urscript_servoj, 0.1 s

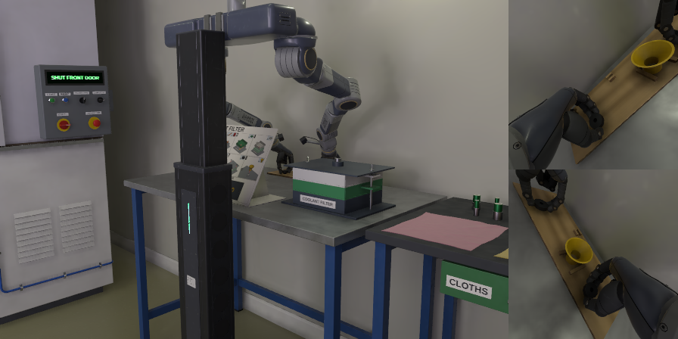R joints -9 68 -112 37 68 -26 38, 606 94 884, 0 0 -100, 86 52 0, 23, tips 14 26 124, 25 64 126, 6 64 125, -10 41 61, -21 40 56. L joints 54 63 -104 56 73 -28 1, 601 341 884, -1 0 -100, -99 16 1, 24, tips 15 -25 124, 23 -65 125, 6 -63 125, -10 -40 64, -21 -39 57. Torso joints 731. Base. Camera -962 -1181 1270, 66 73 -17, 74 -67 -1
servoj([-0.1485, 1.1864, -1.9525, 0.6515, 1.1800, -0.4552, 0.6623]) # right
rq_move(194) # right
set_thumb([0.014, 0.026, 0.124]) # right
set_index([0.025, 0.064, 0.126]) # right
set_middle([0.006, 0.064, 0.125]) # right
set_ring([-0.010, 0.041, 0.061]) # right
set_little([-0.021, 0.040, 0.056]) # right
servoj([0.9344, 1.0957, -1.8138, 0.9761, 1.2736, -0.4826, 0.0125]) # left
rq_move(191) # left
set_thumb([0.015, -0.025, 0.124]) # left
set_index([0.023, -0.065, 0.125]) # left
set_middle([0.006, -0.063, 0.125]) # left
set_ring([-0.010, -0.040, 0.064]) # left
set_little([-0.021, -0.039, 0.057]) # left
set_torso([0.731])
set_base([0.000, 0.000, 0.0000])

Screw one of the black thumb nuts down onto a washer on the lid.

rq_move(233) # right
set_thumb([0.016, 0.042, 0.120]) # right
set_index([0.023, 0.055, 0.123]) # right
set_middle([0.006, 0.057, 0.122]) # right
set_ring([-0.010, 0.041, 0.059]) # right
set_little([-0.021, 0.040, 0.054]) # right
rq_move(231) # left
set_thumb([0.016, -0.038, 0.121]) # left
set_index([0.023, -0.059, 0.123]) # left
set_middle([0.006, -0.056, 0.122]) # left
set_ring([-0.010, -0.040, 0.061]) # left
set_little([-0.020, -0.040, 0.054]) # left
set_base([0.000, 0.000, 0.0001])
